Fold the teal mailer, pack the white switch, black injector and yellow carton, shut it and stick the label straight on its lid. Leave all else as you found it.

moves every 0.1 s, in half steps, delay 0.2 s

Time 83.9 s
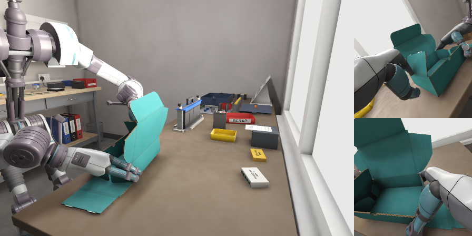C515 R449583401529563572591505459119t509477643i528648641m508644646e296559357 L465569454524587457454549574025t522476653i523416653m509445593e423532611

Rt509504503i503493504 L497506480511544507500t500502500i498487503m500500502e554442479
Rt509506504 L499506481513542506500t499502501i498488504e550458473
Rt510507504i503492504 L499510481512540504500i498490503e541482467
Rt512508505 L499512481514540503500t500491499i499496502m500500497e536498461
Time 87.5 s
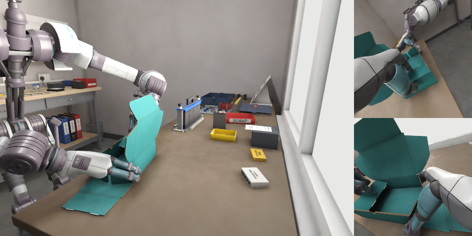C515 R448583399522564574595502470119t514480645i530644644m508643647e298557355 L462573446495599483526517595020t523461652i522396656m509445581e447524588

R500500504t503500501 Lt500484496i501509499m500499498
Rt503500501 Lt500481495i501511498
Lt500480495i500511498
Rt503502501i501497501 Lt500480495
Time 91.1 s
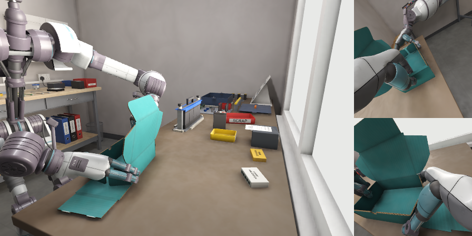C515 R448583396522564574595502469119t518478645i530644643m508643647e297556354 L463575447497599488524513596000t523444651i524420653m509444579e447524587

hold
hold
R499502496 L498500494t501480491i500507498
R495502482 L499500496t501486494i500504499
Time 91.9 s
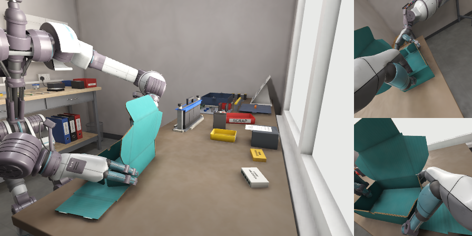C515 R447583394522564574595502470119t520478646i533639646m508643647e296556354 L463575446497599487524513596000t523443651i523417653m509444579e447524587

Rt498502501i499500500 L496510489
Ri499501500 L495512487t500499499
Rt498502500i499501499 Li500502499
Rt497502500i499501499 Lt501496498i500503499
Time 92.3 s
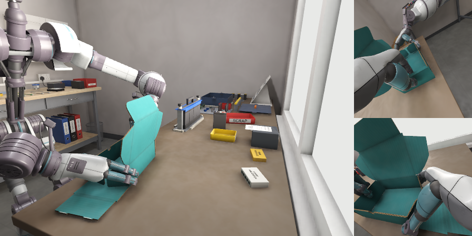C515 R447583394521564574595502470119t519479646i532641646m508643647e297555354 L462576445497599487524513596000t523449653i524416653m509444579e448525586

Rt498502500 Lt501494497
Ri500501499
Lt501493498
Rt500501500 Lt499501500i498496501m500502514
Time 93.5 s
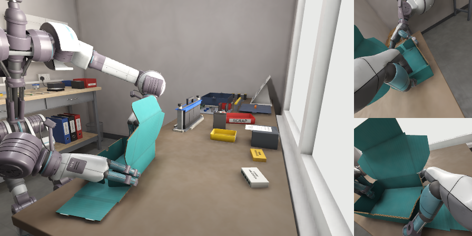C515 R447583394521564574595502470119t516476642i530651639m506647644e297555354 L462577444500600500526500597000t522448652i523418654m509446584e450525580

Ri500500501 L501500502502500499500t500501500i500498500m500500503
Rt508498499i500498501 Lt500499500i500502500m500500504
Rt509498499i500498501 Lt501489497i501510498
Rt509498499i500498502 Lt502479492i503520495m500500499
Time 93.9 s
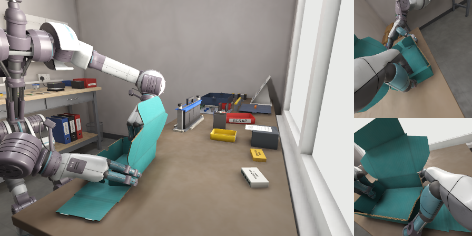C515 R447583394521564574595502470119t516474642i530653638m506647644e297555354 L462577444501600505525495597001t522451653i523414654m509445584e452525576

Rt509498499i500498502 Lt503474489i504524493m500500497
Li503518494m500500496
Rt508498499i500497501 Lt503477490i503518494m500500496
Lm500499497
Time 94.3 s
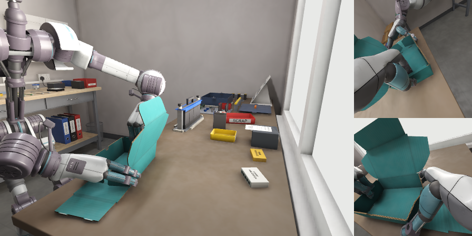C515 R447583393521564574596502470119t521474642i529652639m506647644e296555353 L462577444501600505525495597000t522446651i524423653m509445583e452525576

Ri501497501 Lm500499498
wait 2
L497498497
L497496497
Rt505499500 L499494496
L499492496
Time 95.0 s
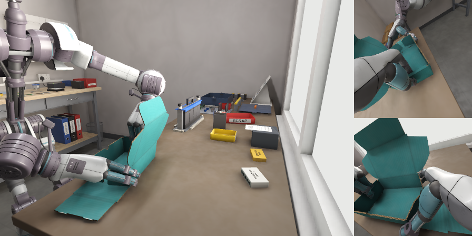C515 R447583393521564574596502471119t522473642i530650640m506647644e296555354 L462577444501600505525495597000t522446652i524423653m509444579e452525576

L499490496
L497490497
Rt502500500i500498502
L499496496
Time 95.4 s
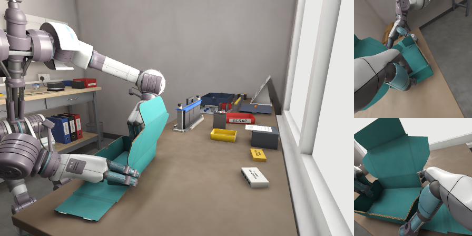C515 R447583393521564574596502471119t524472642i530650640m506647644e297555353 L462576444501600505525494597000t522446652i524423653m509444579e452524576

Rt501500500
hold
Rt501500500
Rt499500501m500498502 Lt503479491i502516495m500500499
Rt499502501i500496502m500499500 L497504497t503481493i502514496
Rt500506503i500494503m500498500 L497508497t503483493i502512496
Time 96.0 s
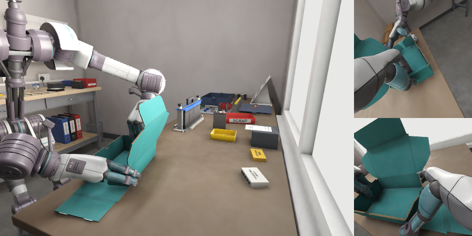C515 R447583393521564574596502471119t523471642i529650640m506646644e296555353 L462575444501600505525494597000t522446652i524423653m509444579e453524576

Ri500495502 L497512499t503484494i502511497
Rt503506503 L499510498t502485494
Rt504506503 L499508496t502486494i501510497
L499504496
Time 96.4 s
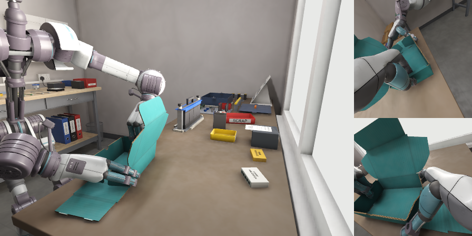C515 R447583393521564574596502471119t520472643i529649640m506644644e296555353 L462577444501600505525495597000t522446652i524422653m509444579e452525576

Li501509497
hold
Rt505504502i499497502
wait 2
L497504499500498500500
L496506500
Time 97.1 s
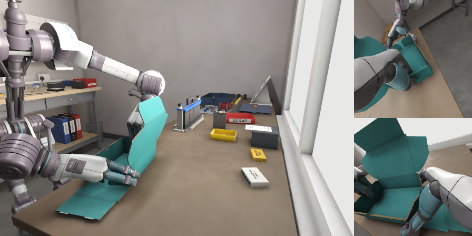C515 R447583393521564574596502471119t520473643i528649640m506644644e296555354 L462577444501600505525495597000t522447652i524423653m509444578e452525576

L496510500500498500500
L497514499t503486495i501508498
L497520499
L497524499
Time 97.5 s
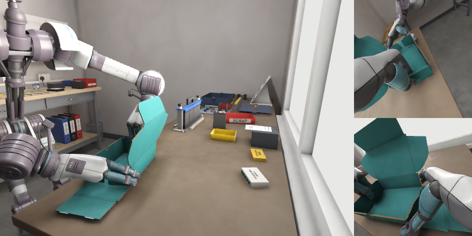C515 R447583393522564574596502471119t521473643i528649640m506644644e296555354 L462578444502600505524495597000t522447652i524423653m509444578e452525577

L497528499
L497530499e497504499
L497536499t501486495
L498542501
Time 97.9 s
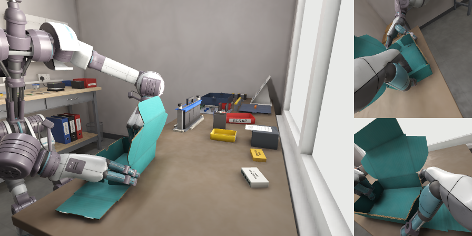C515 R447583393522564574596501471119t521473643i528648641m506644644e296555354 L462580444502600504524495597000t522448652i524423653m509444577e451526577

L498542501
hold
hold
hold
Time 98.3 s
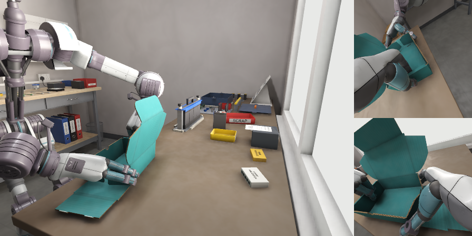C515 R447583393522564574596502471119t522474644i528648641m506645644e296555354 L462581443503600504524495597000t522450653i524425652m509444575e451526577

Rt503502501m499500500
hold
hold
R504504499i500498501
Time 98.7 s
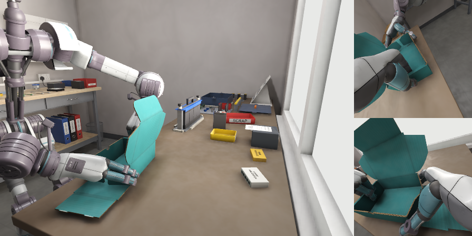C515 R447583393521564574596502470119t524475644i528648641m506645644e297555354 L462581443503600504524495597000t522450653i524425652m509444575e451526576

Rt501501500
Rt500501500
Ri500498501
L499532503t501486495i501505499m500500503
Ri500499500 L500520504t500494498i500502499m500500502
Rt500499500i500501500 L502502506501502504500t500501500i500499500m500500501
Ri500501499m500501499 L503494503
R502500499t500498500i500502499m500502499 L503490501t500501500
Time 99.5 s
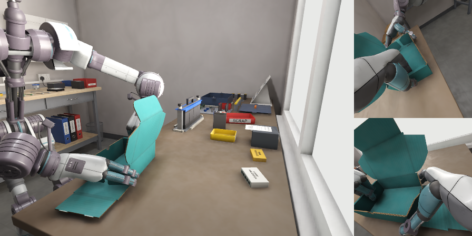C515 R447583393521564574595502470119t524476644i528647641m505645644e296555354 L462581444503600505524495597000t522450653i524425653m509443575e451526576

R496498478500498500500t500497498i500502498m500503498 L499482498i500499500
R490498450499496503500t499497499i502500500m500501500 L497474497t500503500i499497501m500501501
R489494442489496504500t497499500i502496503m500497503 L498464494t500509500i499491501m500502504
R492488456475498507500i501497503 L500458494t500516500i498487501m500501507
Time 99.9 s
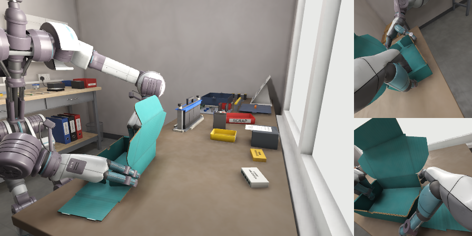C515 R447583391520565574596502471119t524473643i528649640m505647643e296554353 L462578444501600505525495597000t522452653i524423653m509443576e452525576

R493482471464498507500i500497503 L500450494t499517500i498486501m500501507
R493480475460498509500m500501500 L497442493500498500500i499492501m500500507
R493478477460496509500t500503501m500499500 L489454476498480501500t500506500m499500508
R496478478460496509500t500498499m500500501 L482478458497458499500m499500507
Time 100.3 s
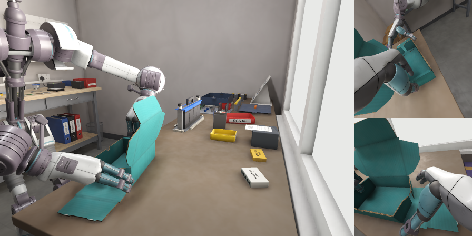C515 R445581382517575564596502472119t522472644i530646643m505644646e296548348 L462570443501600505525495597018t522466653i522410654m509445582e453523575

R496480478460496509500t500501500i500499500m500499500 L478494446496444500500i500501500m500500506
R494482479462498508500t500506502i500495502m500497500 L475498445495440498500i500502500m500500503
R496486484472498506500t500500501i500498501m501500500 L476502449495438498500i500503500e499530464
R498494494t500502501i500498501m500499501 L477510455495440498500i500503500e497536458
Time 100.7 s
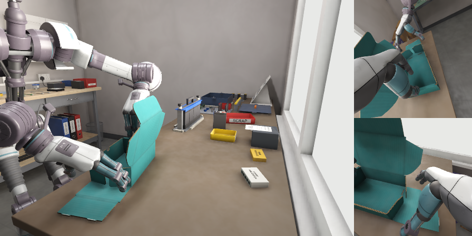C515 R443577376510591541597501474119t521473644i530645644m505644646e299542344 L459564436500600504501496600025t521472653i522406655m508446591e454524572

Rt500506502i500497501m500497501 L482540464495456498500i500503500e490544467
Rt500498499i500501500m500501500 L488578475497478499500i500503500e481550479
Ri500502500 L492594486e478544493
L497590497
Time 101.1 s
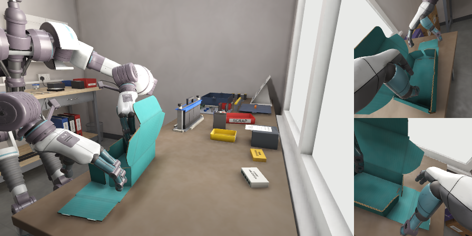C515 R442576374507595530597500475119t521479646i530640646m506641647e301539343 L454568426500600500461500592024t521472653i522410655m508446592e453533563

L498574501
L500560500
L500538500
hold
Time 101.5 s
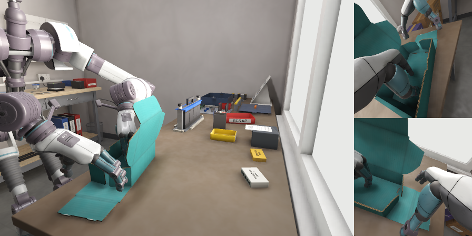C515 R443576374507595530597500475119t521474644i530643645m506644646e301539343 L454585424500600500460500592022t521472653i522412655m508446592e449539564

hold
hold
Li500498501
Rt500500501i499499501m500495501
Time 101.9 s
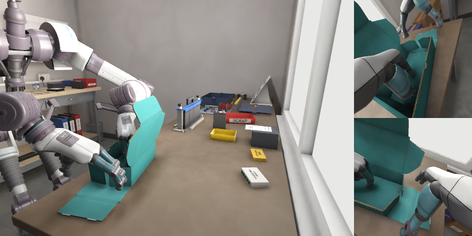C515 R442576374507595530597500475119t521474644i530643645m506644646e301539343 L454585424500600499460501592022t521472653i522413654m508446592e449539564

Rt500504503i496495504m500471501
Rt501508506i494490506m501428481 Lt500500501i500497501
Rt502512506i494488506m502424458
Rt501511505i496491504m502449452
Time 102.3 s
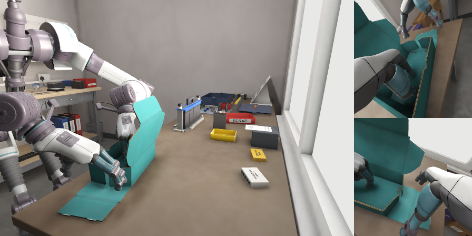C515 R442576374507595530597500475119t521475646i527641648m506623648e301539343 L454585424500600499460501592022t521472653i522413655m508446592e449539564

Rt500506502 L499532503t500501500
Rt499502501 Li499496500
Rm501498493
Rt500504501i500499500 Li499496501
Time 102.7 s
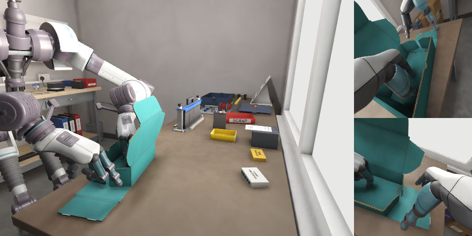C515 R442576374507595530597500475087t522486652i522630653m508557600e301539343 L454585424500600499460501592022t521472653i522413655m508446592e449539564

R505506502t500507501i500496501m500499496 Lt500502501
R506510511t499509501i499493501
R508514516t499510500i499494500 Li499495501
R508514516500498500500t500510500i500494499
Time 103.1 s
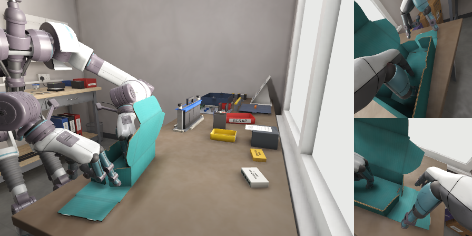C515 R442576374508595530597500475079t522490653i522624655m509555593e301539343 L454585424500600499460501592022t521472653i522413654m508446593e449539564

R509516514t500510500i500496498
R509516514t500511500
R508516514t500511500i500496499 Li499495501
R508514516t500504500i500493500 Lt500503500i499494501
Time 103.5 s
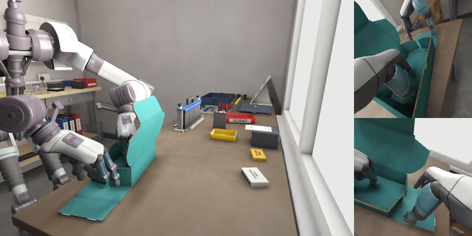C515 R444578378507595530597500476058t521505653i522612655m508554593e303542344 L454585424500600499460501592022t521472653i522413655m508446593e449539564

R510512522t500503500i500494500
R511508528t500502500i500495500e513504506
R512506538t500501500i500498500
R516502547t501510500i501489500m500500498
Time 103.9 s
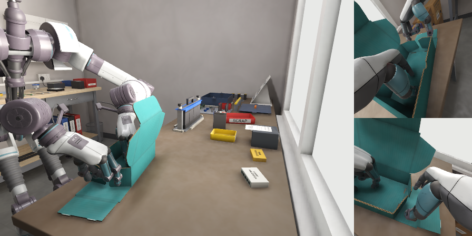C515 R445580382507595530597500476048t521512653i522606655m508554593e304543346 L454585424500600499460501592022t521472653i522413655m508446593e449539564

R517504556t501519499i501481499m500499496 Li499493501
R516502560t502517499
R516504560t501505499i500495499m500500496
R515504556t501494500i500505500m501500496 Li499492501
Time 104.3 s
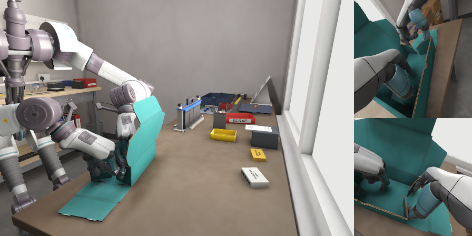C515 R447581392507595530597500476026t521526653i522591654m508554590e310546349 L454585424501600498460502592022t521472653i522413655m508446593e449539564

R512502536t500490501i499508501m501500496 Lt501503501
Ri500507501m500500497
R499496475t500494501i500506501m500500499 Li499492501
R491490443t500493500i500507500m500500504
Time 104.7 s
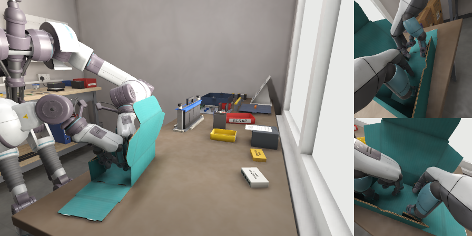C515 R450581402507595530597500476030t521523653i522593654m509554585e314549352 L454585424500600498460502592022t521472653i522412655m508446593e449539564

R486482418t500491500i499508500m500501508e465464464 Li499492501
R482476408500498500500t500504500i499499500
R488474412493482492500t500509500i500492500
R496472422482464481500t500514500i501488500m500500502 Lt501504501i499491501
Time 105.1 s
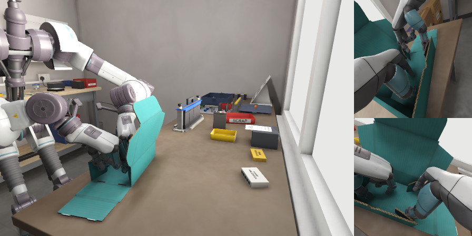C515 R447578391507595529597500476042t521516653i521601655m509554590e308543346 L454585424500600499460501592022t521472653i522412655m508446593e449539564

R503474428475452473500t500511500i501489500
R504476430472448472500t500502500i500497500
R503484428474448471500t501513497i502484497m500500497
R499492430475450473500t500499500i500497500m499500500 Lt501505501
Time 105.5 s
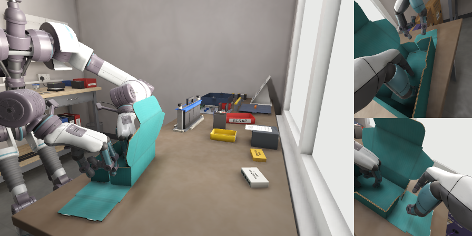C515 R446571375514597519599485503021t521530653i522588655m509554593e301535340 L454585424500600499460501592022t521471653i522412655m508446593e449539564

R494514421482464481500t500501500i500498500m500500501
R489536410492482490500t501508499i501493499m500500499 Li499491501
R491540431t500498500i500501500m500500499
R496526467500500500500t500498501m500500501
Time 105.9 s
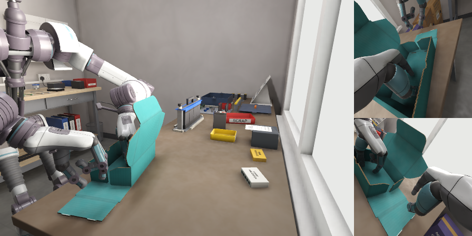C515 R445571360525596510590473534016t521532653i523583654m509554593e296532338 L454585424500600499460501592022t521471653i522412655m508446593e449539564

R503506492i499505501 Lt501506501i499490501
Rm500500501
R504504499
R502522499
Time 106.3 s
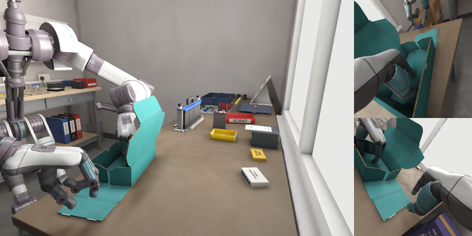C515 R443574353526596510589472535016t521532653i523583654m509554593e295533339 L454585424500600499460501592022t521472653i522412654m508446593e449539564

R503544501e500510506
R503556501e501514508
R504554500 Li499489502
R505540507
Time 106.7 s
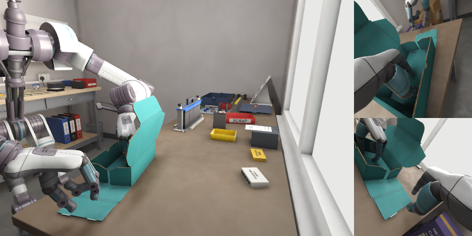C515 R443578353526596510590472535016t521532654i523583655m509554593e295534339 L454585424500600499460501592022t521472653i522412654m508445593e449539564

R508520514 Lt500507502
R508512522
R510510526t501499500
R507510519
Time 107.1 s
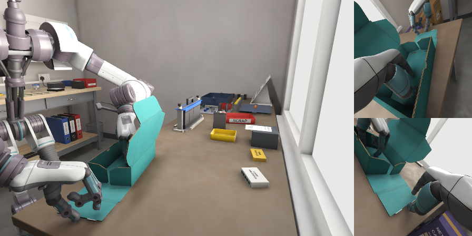C515 R444584355526596510590472535015t520534653i523583655m509554593e296536341 L453585424501600498460502592022t521471653i522412655m508446593e449539564

Rt505500500 Lt501508501
R505510507t508502500 Li499490500
R507506506t510503500 Lt501508500
R507504506t511503500
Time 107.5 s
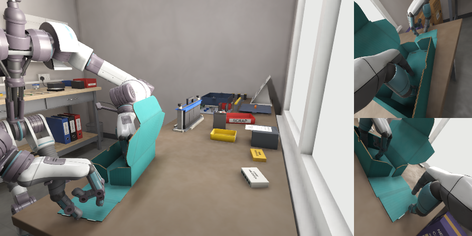C515 R444584358526596509590473535018t515531653i523583655m509554593e297536341 L453584424500600499460501592022t521471654i522412655m508446593e449539564

R504500505t512504500 L499532503
R503496507t513505500
R504490509t514506500 Lt501498500i500501500
R504488511t514507500 Lt501492499i501506499m500500497
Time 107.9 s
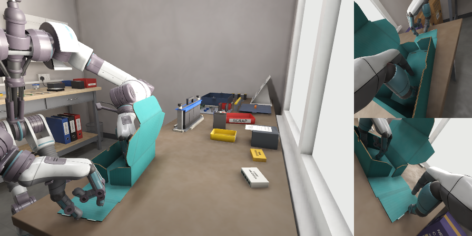C515 R445584358525596509590473535019t516529653i523583655m509554593e297536341 L453585424500600499460501592024t521473653i522411654m508445593e449539564

R505486513t515509500 Lt502487498i502511498m500501496
R505486513t516510499 Lt502486497i502512498
R507482512t515512499 Lt502488498i501508499m500500496
R507482512 Lt502495499i500502500m500500496
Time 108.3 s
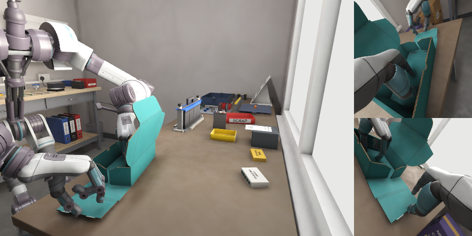C515 R445581358526596509589473536020t519528654i523583655m509554593e297535340 L453585424500600500460500592017t520469652i523417653m508446589e449539564

R505480513t511512498 Lt501501501i499497501m500500496
R506474517 Lt501503501i499495502m500500496
R509462524t509511497 Lt501504502i499494502
R512450532t508511497 Lt501505502i499493502m500499499
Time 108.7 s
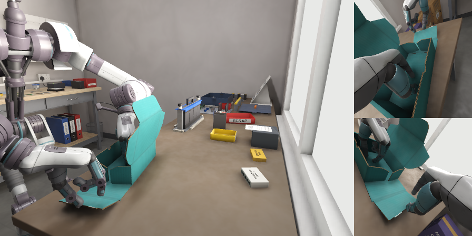C515 R445577359526596509589473536018t523530654i523583655m509554593e297534340 L453585424500600500460500592010t521464651i524422652m509446585e449539564

R513444540e514480491 Li499492502m500499502
R514442544t502506499 Lt501506502m500500503
R516444547t499503499 Li499492502m500500504
R516452554t497501500 Lt501507502m500500504
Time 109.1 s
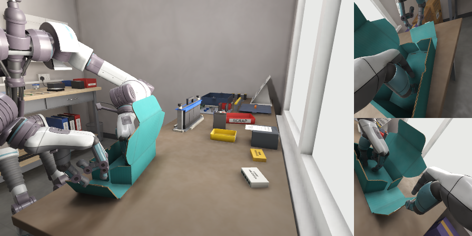C515 R446568365526596509590473535011t530538652i523583655m509554593e299532338 L453585424500600500460500592010t521464652i524421653m509445583e449539564

R517460556t496499500
R517472556t496499500 Lt500508501m500500503
R518482558t496498500 Li498491502
R518492558t497498501 Lm500500502
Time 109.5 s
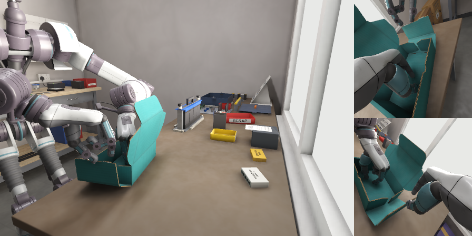C515 R449556377526596509590473535011t526538652i523583655m509554593e305530338 L453585424500600500460500592010t521464652i524421653m509446588e449539563

R516500558t498498501
R517506556t499498501
R516510554 Lm500500501
R508500522t501498500
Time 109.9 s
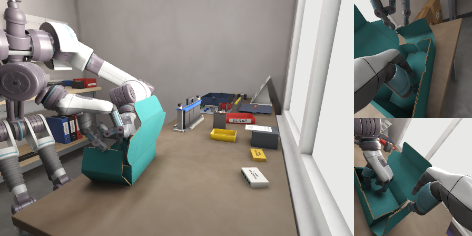C515 R452554389526596509590473535013t521535653i523583655m509554593e311532340 L453585424500600499460501592010t521464651i524422653m509446590e449539564

R497486475
R489478431t502498500e473468478
R484486412
R482494406
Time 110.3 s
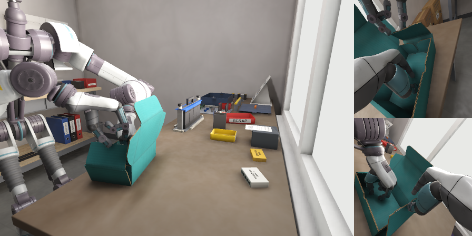C515 R453553392526596509590473535015t520533653i523583655m509554593e312532340 L453585424500600499461501592010t521464651i524422653m509446591e449539564

R484500412
R489502436t500501500
R498504471t499501500
hold
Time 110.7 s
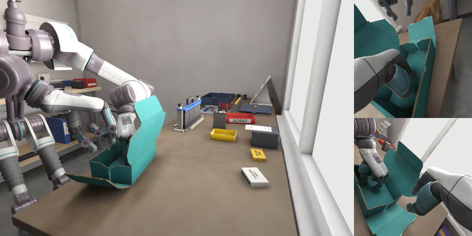C515 R449550375526596510590472535016t522532653i523583655m509554593e304527337 L453585424500600499460501592010t521464651i524422653m509446591e449539564

hold
R491514486512516508500t500499500i500501500
R475524473525530514500t500495500i499505500
R467530463532538516500t500492500i499508500
